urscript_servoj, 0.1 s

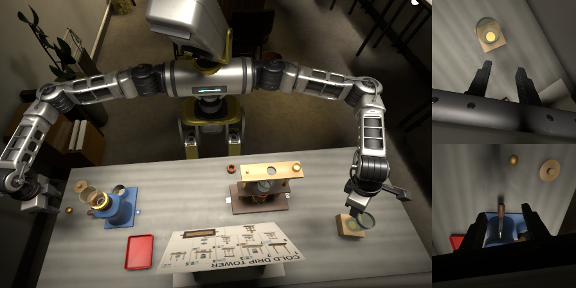R joints 93 81 -97 74 -88 86 -113, 400 -566 954, 0 0 -100, -96 -28 -1, 56. L joints 93 72 -90 95 -107 86 -112, 485 453 1005, 24 24 -94, 70 -71 0, 40. Torso joints 426. Base. Camera 642 6 1705, -52 1 -86, 5 100 -2
servoj([1.6314, 1.4156, -1.7008, 1.2996, -1.5394, 1.5015, -1.9704]) # right
rq_move(126) # right
servoj([1.6218, 1.2481, -1.5648, 1.6539, -1.8756, 1.4958, -1.9520]) # left
rq_move(163) # left
set_torso([0.426])
set_base([0.000, 0.000, 0.0000])

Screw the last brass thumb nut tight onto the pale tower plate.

servoj([1.5398, 1.3974, -1.7527, 1.1800, -1.4898, 1.3682, -2.0852]) # right
servoj([1.6177, 1.2485, -1.5669, 1.6546, -1.8778, 1.4906, -1.9498]) # left
set_torso([0.428])
set_base([0.000, 0.000, 0.0001])
